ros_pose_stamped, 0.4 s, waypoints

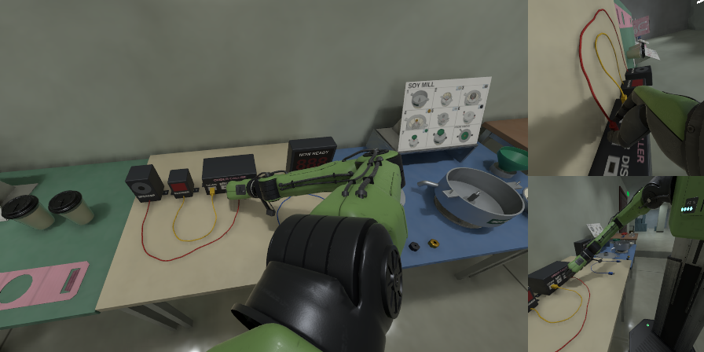R 427 -452 43, 43 -52 -74, 79 61 3, 5, tips 15 32 124, 15 61 125, 6 43 74, -10 40 66. Base. Head -60 47. Camera 90 -70 662, 34 -60 -73, -87 -50 0
pose: {position: {x: 0.4274, y: -0.4516, z: 0.0431}, orientation: {x: 0.419, y: 0.834, z: -0.146, w: 0.328}}
gripper: {position: 0.0048}
thumb: {thumb_x: 0.0151, thumb_y: 0.0324, thumb_z: 0.1241}
index: {index_x: 0.0154, index_y: 0.0613, index_z: 0.1251}
middle: {middle_x: 0.0063, middle_y: 0.0431, middle_z: 0.0741}
ring: {ring_x: -0.0101, ring_y: 0.0400, ring_z: 0.0663}
base: {forward: 0.0000, left: 0.0000, turn_left: 0.000}
head: {pan: -1.048, tilt: 0.812}

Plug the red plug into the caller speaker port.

pose: {position: {x: 0.4301, y: -0.4585, z: 0.0430}, orientation: {x: 0.419, y: 0.834, z: -0.144, w: 0.329}}
gripper: {position: 0.0000}
thumb: {thumb_x: 0.0155, thumb_y: 0.0405, thumb_z: 0.1216}
index: {index_x: 0.0167, index_y: 0.0516, index_z: 0.1224}
middle: {middle_x: 0.0063, middle_y: 0.0434, middle_z: 0.0730}
ring: {ring_x: -0.0101, ring_y: 0.0401, ring_z: 0.0653}
base: {forward: -0.0001, left: 0.0000, turn_left: 0.000}
